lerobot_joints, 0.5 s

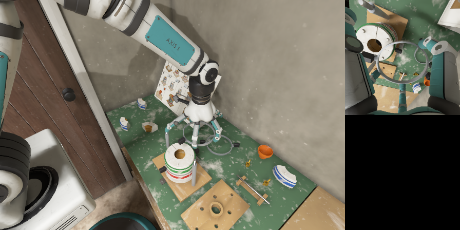R joints 14 26 107 0 47 30, 559 -120 182, 1 0 -100, 72 -70 1, 158, tips 0 -119 127, 63 -20 146, 69 95 129, -39 55 147, -64 -21 146. Torso joints 733. Base. Camera 207 -376 645, 50 56 -66, 71 -70 -6
{"j1.pos": 13.7, "j2.pos": 25.7, "j3.pos": 107.2, "j4.pos": 0.2, "j5.pos": 46.6, "j6.pos": 30.2, "grip.pos": 100, "thumb_x.pos": 0.0, "thumb_y.pos": -118.9, "thumb_z.pos": 126.7, "index_x.pos": 63.0, "index_y.pos": -20.4, "index_z.pos": 146.3, "middle_x.pos": 69.1, "middle_y.pos": 95.1, "middle_z.pos": 129.3, "ring_x.pos": -39.0, "ring_y.pos": 54.6, "ring_z.pos": 146.7, "little_x.pos": -63.7, "little_y.pos": -21.1, "little_z.pos": 146.3, "t1.pos": 733.0, "forward.pos": 0.0, "left.pos": 0.0, "turn_left.pos": 0.0}

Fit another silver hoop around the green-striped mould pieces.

{"j1.pos": 14.2, "j2.pos": 20.2, "j3.pos": 124.6, "j4.pos": 0.1, "j5.pos": 35.4, "j6.pos": 29.0, "grip.pos": 100, "thumb_x.pos": 0.0, "thumb_y.pos": -118.4, "thumb_z.pos": 127.5, "index_x.pos": 56.4, "index_y.pos": -17.7, "index_z.pos": 146.6, "middle_x.pos": 68.8, "middle_y.pos": 94.6, "middle_z.pos": 129.7, "ring_x.pos": -35.2, "ring_y.pos": 50.2, "ring_z.pos": 146.9, "little_x.pos": -59.1, "little_y.pos": -19.8, "little_z.pos": 146.6, "t1.pos": 733.0, "forward.pos": 0.0, "left.pos": 0.0, "turn_left.pos": 0.0}
